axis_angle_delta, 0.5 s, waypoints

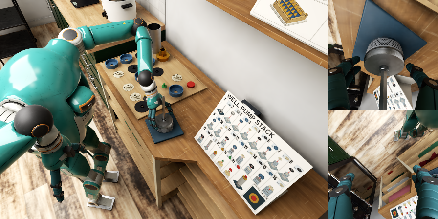R 254 -359 1135, 0 -1 -100, 0 100 -1, 126, tips 0 -75 146, 12 74 147, -12 74 147. L 477 70 871, 36 -27 -90, 59 81 -1, 103, tips 0 61 145, 12 -59 147, -12 -59 147. Base. Camera 558 -613 1730, -7 66 -75, 99 10 -1

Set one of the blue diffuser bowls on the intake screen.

right position: 0.0 0.0 0.0
left position: -0.7 0.7 17.9; rotation: 0.60 0.80 0.00 25.7; gripper: 10.5; thumb: 0.0 0.0 0.0; index: 0.0 0.0 0.0; middle: 0.0 0.0 0.0
base: 0.0 0.0 0.0
